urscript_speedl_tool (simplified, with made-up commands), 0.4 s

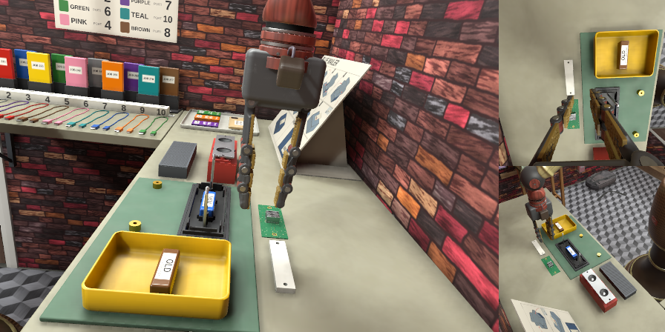R 43 190 423, -1 100 1, -100 -1 -3, 35. Camera 286, 4 35 94, 99 -12 0

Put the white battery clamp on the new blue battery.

speedl(in_tool([0.078, -0.070, 0.092, 0.00, 0.00, 0.00]), a=5)
rq_move(187)
